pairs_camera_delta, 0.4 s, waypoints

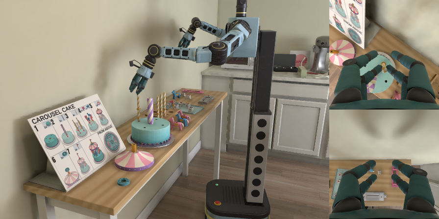R 136 -486 2404, -46 77 44, 39 -27 88, 34, tips 19 -25 131, 19 25 131, -19 25 131, -19 -25 131. L -151 -99 1558, -48 86 17, -21 -30 93, 28, tips 19 22 131, 19 -21 131, -19 -11 130, -19 12 130. Base. Camera 1483, 0 -96 -29

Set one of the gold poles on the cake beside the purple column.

R: position x=+0 y=+0 z=+1 rotation rx=-0.2 ry=-0.2 rz=+0.1 grip=+1 thumb thumb_x=+0 thumb_y=+0 thumb_z=-1 index index_x=+0 index_y=+1 index_z=-1 middle middle_x=+0 middle_y=+1 middle_z=-1 ring ring_x=+0 ring_y=-1 ring_z=-1 | L: position x=+0 y=+11 z=+4 rotation rx=-0.6 ry=+0.0 rz=-0.2 grip=+1 thumb thumb_x=+0 thumb_y=+0 thumb_z=+0 index index_x=+0 index_y=+0 index_z=+0 middle middle_x=+0 middle_y=+15 middle_z=-7 ring ring_x=+0 ring_y=-14 ring_z=-6 | base forward=+0 left=+0 turn_left=+0.0
